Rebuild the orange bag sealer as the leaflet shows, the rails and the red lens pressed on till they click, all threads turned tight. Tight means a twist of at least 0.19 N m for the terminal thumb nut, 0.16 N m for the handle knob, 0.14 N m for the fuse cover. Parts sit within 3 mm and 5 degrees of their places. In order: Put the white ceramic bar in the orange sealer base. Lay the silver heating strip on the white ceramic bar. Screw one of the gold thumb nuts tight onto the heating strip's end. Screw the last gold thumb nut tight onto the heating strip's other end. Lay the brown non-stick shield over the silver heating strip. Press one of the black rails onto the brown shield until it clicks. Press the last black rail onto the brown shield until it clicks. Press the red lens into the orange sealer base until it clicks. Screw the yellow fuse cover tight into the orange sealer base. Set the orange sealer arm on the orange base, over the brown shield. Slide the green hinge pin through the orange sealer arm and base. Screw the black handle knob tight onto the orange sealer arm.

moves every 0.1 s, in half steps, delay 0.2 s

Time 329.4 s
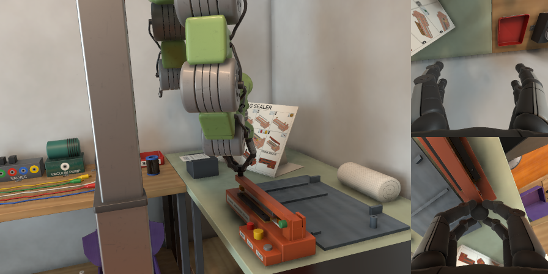C513 R524584518500600499403500523009t519488645i518513645m482512646r482488646e509542445 L465535661498597526401501486126t518574647i518426647m482426647r482574647e473506575

R501498498501570498500
R499498497501556498500
R499498497500526500500
R499498497500506500500
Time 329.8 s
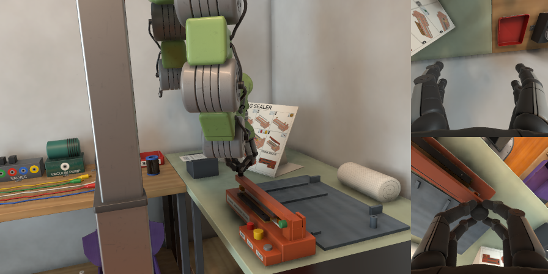C513 R524584518500600500417500556008t519489645i518513645m482512646r482488646e509544445 L465535661498597526401501486126t518574647i518426647m482426647r482574647e473506575

hold
hold
R499498497500538500500
R499498497500572500500
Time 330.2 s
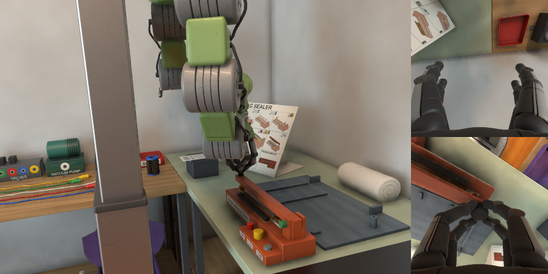C513 R524584518500600500429500570008t519489645i518513645m482512646r482488646e509544445 L465535661498597526401501486126t518574647i518426647m482426647r482574647e473506575

R499498497500552500500
hold
hold
R499498497500538500500
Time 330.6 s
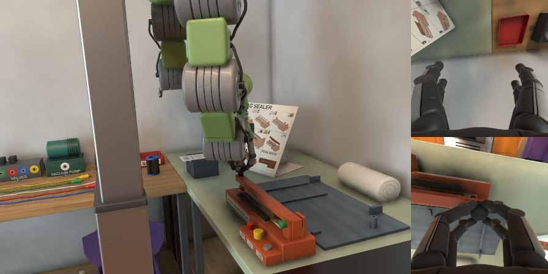C513 R524584518500600500457500590008t519489645i518513645m482512646r482488646e509545446 L465535661498597526401501486126t518574647i518426647m482426647r482574647e473506575

R499498497500572500500
R499498497500552500500
R499498497500518500500m500486494
hold
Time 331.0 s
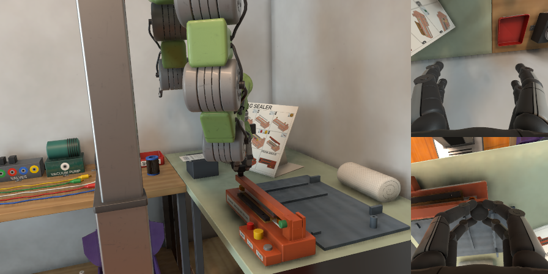C513 R524584518500600500487500599008t519489645i518513645m482512646r482488646e509546446 L465535661498597526401501486126t518574647i518426647m482426647r482574647e473506575

hold
R499498497501538498500
R499498497501572498500
R499498497500552500500
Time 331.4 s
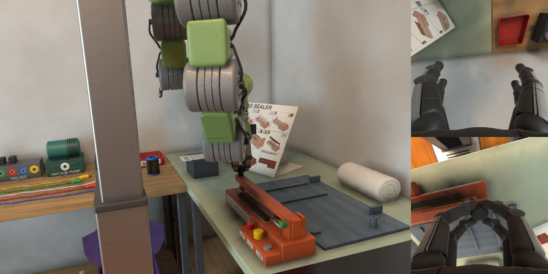C513 R524584518500600500495500600008t519489645i518513645m482512646r482488646e509546446 L465535661498597526401501486126t518574647i518426647m482426647r482574647e473506575

hold
hold
R498498499498540499500i500485493
R498498499498572499500
